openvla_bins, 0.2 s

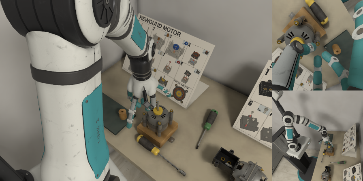R 28 52 831, 6 68 73, -67 -51 54, 17, tips 0 -18 148, 98 -32 141, 10 14 147, -9 12 147, -98 -32 140. Base. Camera 817, -6 -69 -73

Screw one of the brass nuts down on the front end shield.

126 114 113 128 128 128 23 128 129 128 132 127 125 128 127 128 128 128 128 123 127 124 128 128 128
